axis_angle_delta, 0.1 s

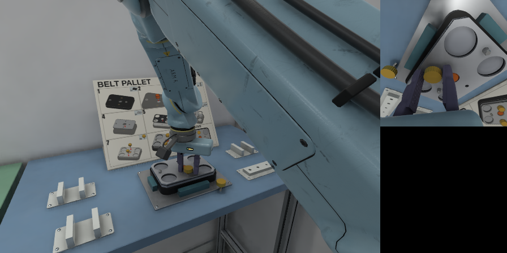R 583 -40 59, -1 1 -100, 66 75 0, 32. Base. Camera 135 170 361, 83 -43 -34, -46 -89 1

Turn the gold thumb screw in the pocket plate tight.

position: -0.7 0.3 0.1; rotation: 0.00 -0.01 1.00 28.9
base: 0.0 0.0 0.0
